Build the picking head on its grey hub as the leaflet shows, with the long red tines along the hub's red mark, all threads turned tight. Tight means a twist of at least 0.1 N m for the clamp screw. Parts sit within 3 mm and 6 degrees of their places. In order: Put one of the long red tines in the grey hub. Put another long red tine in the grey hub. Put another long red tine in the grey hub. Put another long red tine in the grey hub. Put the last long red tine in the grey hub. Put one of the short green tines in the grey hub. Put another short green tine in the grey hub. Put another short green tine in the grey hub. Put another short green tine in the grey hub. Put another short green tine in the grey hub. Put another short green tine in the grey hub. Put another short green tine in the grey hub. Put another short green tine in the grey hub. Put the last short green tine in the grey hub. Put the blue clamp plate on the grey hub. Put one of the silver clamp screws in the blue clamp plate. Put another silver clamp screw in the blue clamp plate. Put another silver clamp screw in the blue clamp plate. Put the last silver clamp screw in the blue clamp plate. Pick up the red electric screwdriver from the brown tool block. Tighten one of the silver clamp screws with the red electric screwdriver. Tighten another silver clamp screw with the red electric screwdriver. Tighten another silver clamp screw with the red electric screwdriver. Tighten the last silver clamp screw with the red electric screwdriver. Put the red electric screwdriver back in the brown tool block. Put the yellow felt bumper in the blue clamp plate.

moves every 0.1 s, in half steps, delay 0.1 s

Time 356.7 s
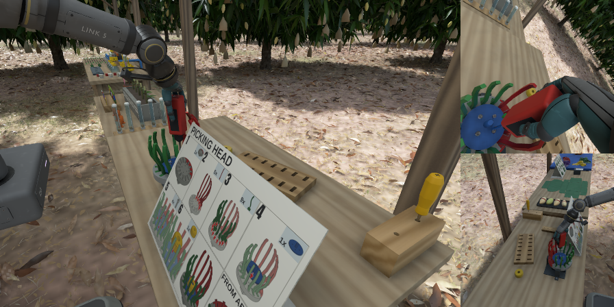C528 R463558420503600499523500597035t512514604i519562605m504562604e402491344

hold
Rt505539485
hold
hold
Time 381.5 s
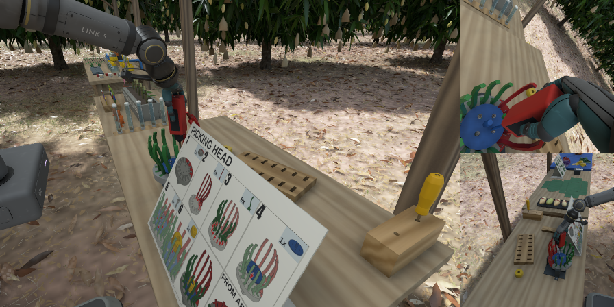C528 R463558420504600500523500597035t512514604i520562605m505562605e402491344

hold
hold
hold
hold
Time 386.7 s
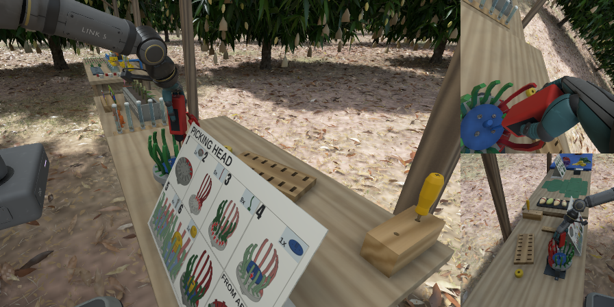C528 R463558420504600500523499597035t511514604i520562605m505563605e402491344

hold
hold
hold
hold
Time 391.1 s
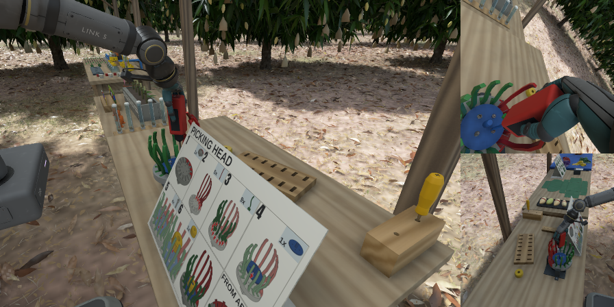C528 R463558420504600500523499597035t511514604i520562605m505563605e402491344

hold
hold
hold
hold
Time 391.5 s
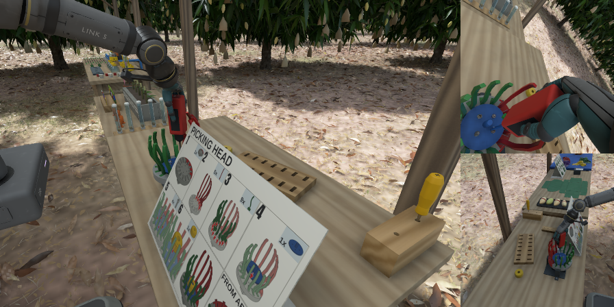C528 R463558420504600500523499597035t511514604i520562605m505563605e402491344

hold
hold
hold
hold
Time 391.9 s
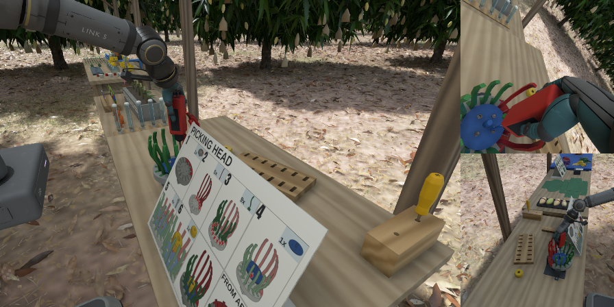C528 R463558420504600500523499597035t511514604i520562605m505563605e402491344

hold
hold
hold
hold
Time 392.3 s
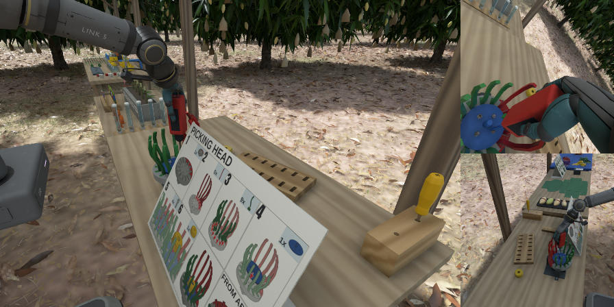C528 R463558420504600500523499597035t511514604i520562605m505563605e402491344

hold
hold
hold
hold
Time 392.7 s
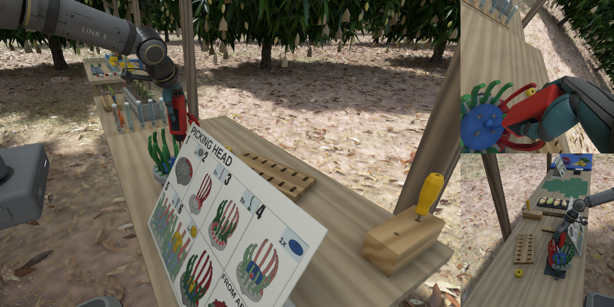C528 R463558420504600500523499597035t511514604i520562605m505563605e402491344

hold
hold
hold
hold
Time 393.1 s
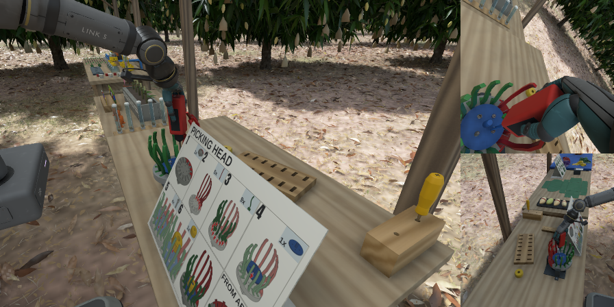C528 R463558420504600500523499597035t511514604i520562605m505563605e402491344

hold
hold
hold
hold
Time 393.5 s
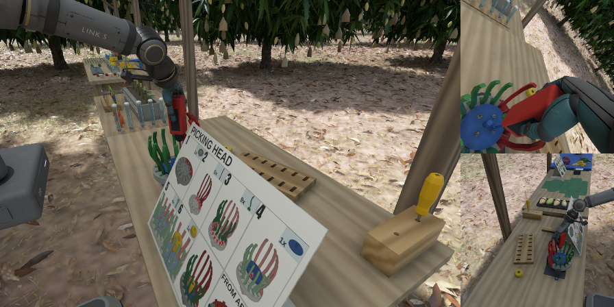C528 R463558420504600500523499597035t511514604i520562605m505563605e402491344

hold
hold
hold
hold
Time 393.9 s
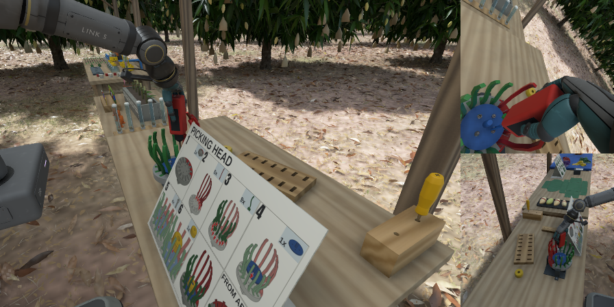C528 R463558420504600500523499597035t511514604i520562605m505563605e402491344

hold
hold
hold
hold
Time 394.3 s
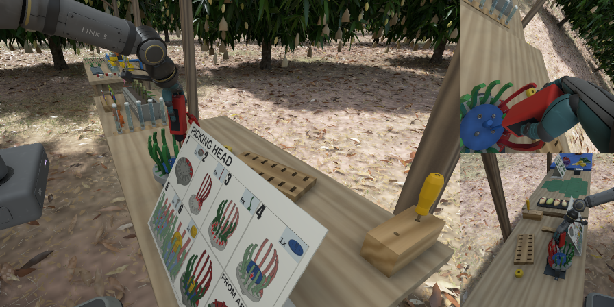C528 R463558420504600500523499597035t511514604i520562605m505563605e402491344

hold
R501514498
R501504498
R501496498
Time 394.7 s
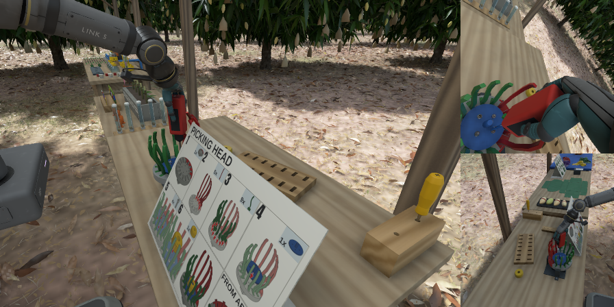C528 R463558420504600499523500597035t511514604i520562605m505563605e402491344

R501492498
R502488500
R502482500
Rt503539485
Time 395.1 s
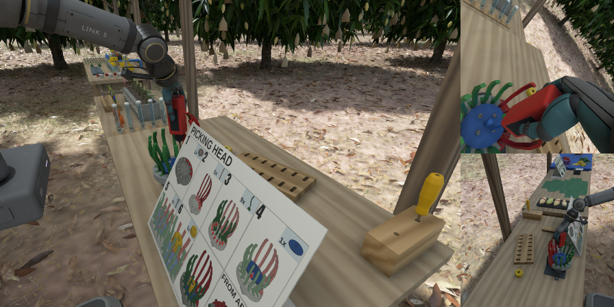C528 R463557420503600499524500597036t513514604i519562605m505563605e401490344

hold
hold
hold
hold
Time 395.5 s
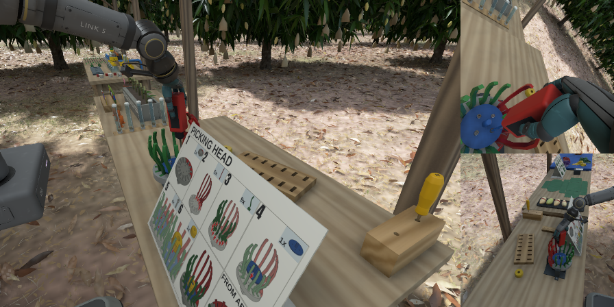C528 R463555420503600499524500597036t512514604i519562605m505563605e401490344

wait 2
R500500500
hold
Rt502538485
hold
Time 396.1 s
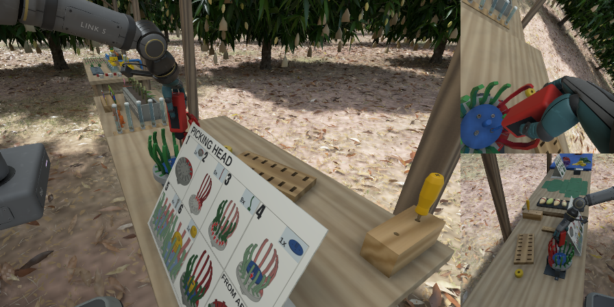C528 R463555420503600499524500597036t512514604i519562605m505563605e401490344

hold
R502498501
R505500503
R505502503
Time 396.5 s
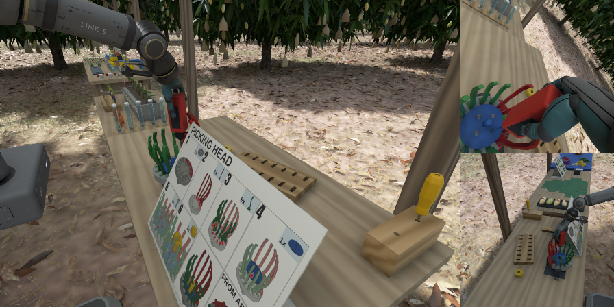C528 R464556420503600499524500597036t510514604i519562605m505563605e401490344

R502506501
R500506500
R500508500
hold
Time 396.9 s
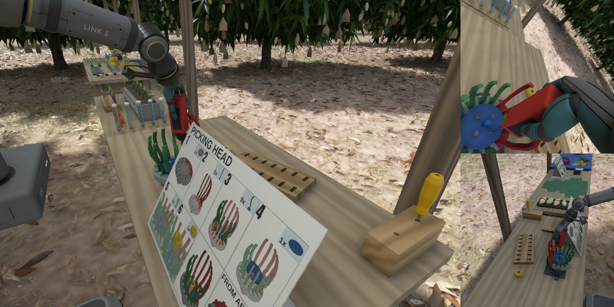C528 R464557420503600499524500597036t510514604i519562605m505563605e402491345

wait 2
R501504498
R501506498
R501508498
R500510500t506538485
hold
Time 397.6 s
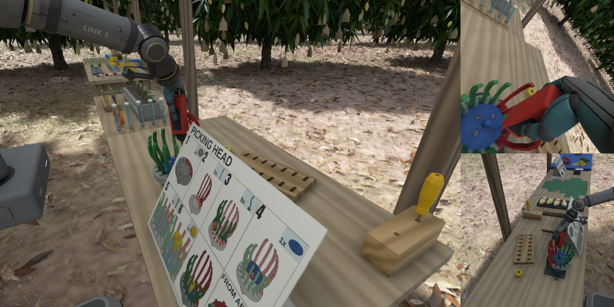C528 R464557420504600499524500597035t510514604i519562605m505563605e402491344

hold
hold
hold
hold
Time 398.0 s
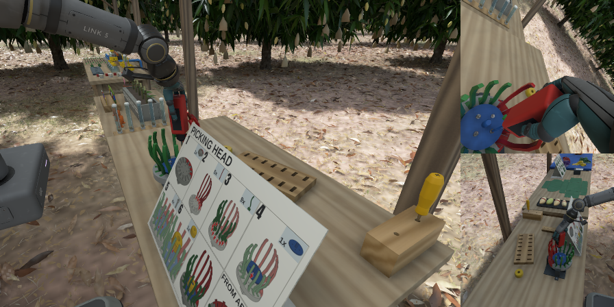C528 R464557420504600499523500597035t509515604i520562605m505563605e402491345

hold
hold
Rt512537486m499478491
hold
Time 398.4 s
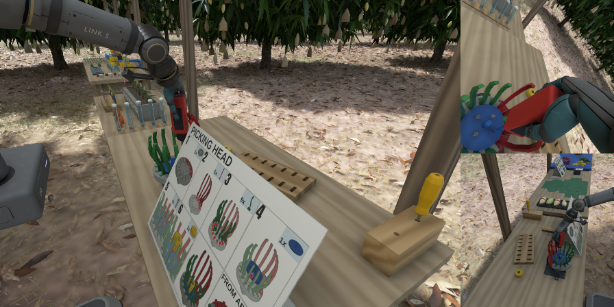C528 R464557421503600500523500597034t503516603i520561605m507565605e402491344

Rt517536487m497476491
hold
Rt522536487m496475491
hold
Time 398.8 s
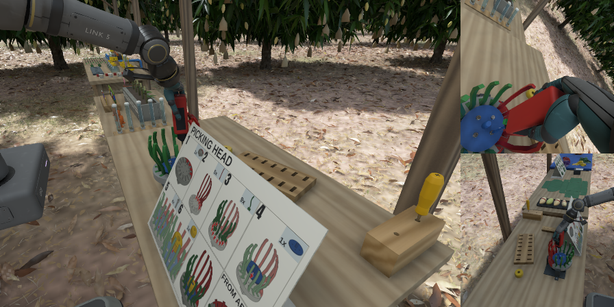C528 R464557421503600500521499598034t500517602i521560605m507566605e403492344

Rt524537486i497482494
R503500495498504499500
R503494495498500500500t525537485m497474490
R503492495498490500500
R503492495498480500500t525538484
R501492496498472500500
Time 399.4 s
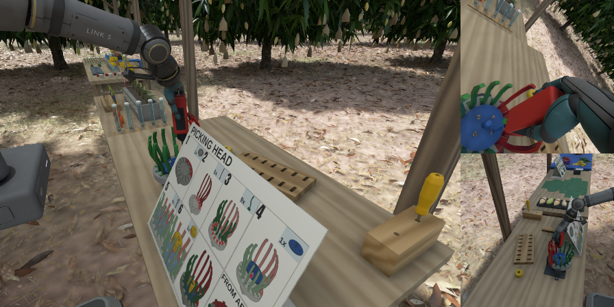C528 R464557420503600500516499599034t503516603i521561605m507566605e404493343

R501492496498466500500
R500492498498464500500
R500492498498462500500
R500492498498464500500t517540483i496480494m497477491
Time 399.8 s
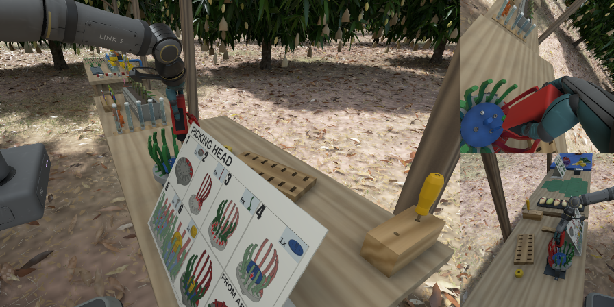C528 R464557420503600500494500600036t512514604i521562605m506564605e409499344

R500492498498462500500
R500492498500462500500m499480492
R500492498500462500500t510540483m501481492
R500492498500464502500t507539484m501482493
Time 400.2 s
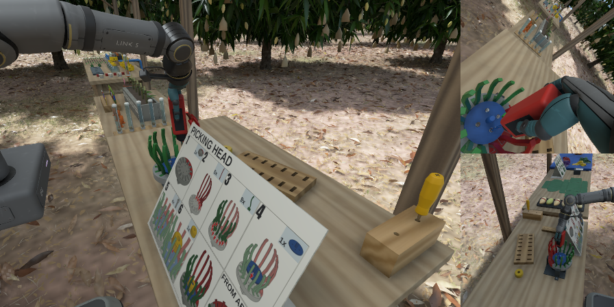C528 R464557420503600500470501595035t520514604i518562605m504561605e414504347

R500490498498466500500t503539485
R500490498498476500500t500538485
Rt497538485
Rt494538486m500486494
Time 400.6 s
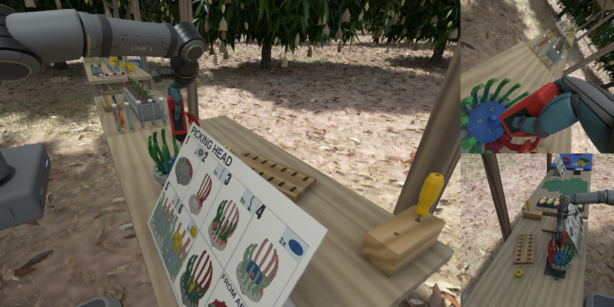C528 R465556420502600500452501588033t526515604i517562605m504559605e417507350

Rt493538486
Rt492538486
hold
Rt493538485i501479494m501485493
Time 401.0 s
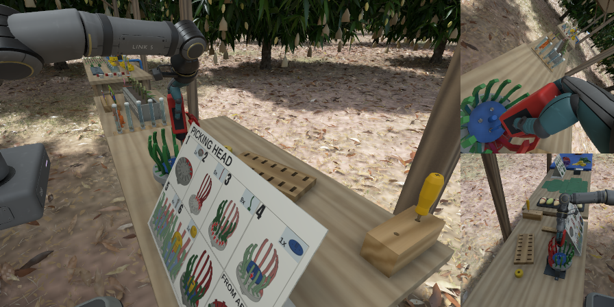C528 R464556420502600500452501588034t522514605i517563605m503560605e417507351

R500484500e500504498
R498472500500504500500t495538485e498496499
R497462503500518502500
R495462505500536502500
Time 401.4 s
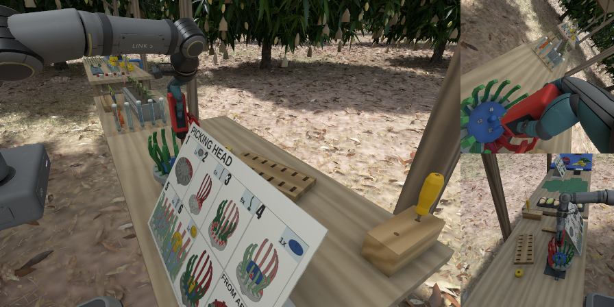C528 R464554420502600500453501588035t514514605i520562605m504562605e416506350

R489466507499556502500t500539485i498480494m500481492
R482470509499570504500
R473474509499578504500
R468480510501580504500
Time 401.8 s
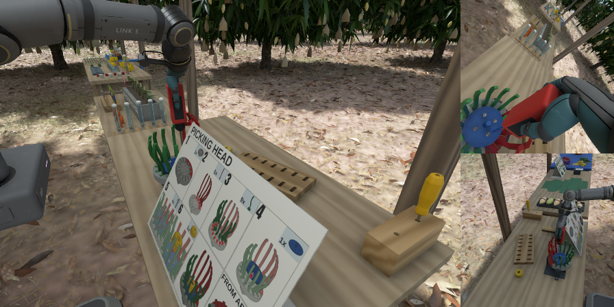C528 R462548421500600498485502599035t510515604i520562605m504563605e408496345

R465492509501580504500
R467502508501576504500
R479516505501566504500
R488526503502552501500t506538485m500479492
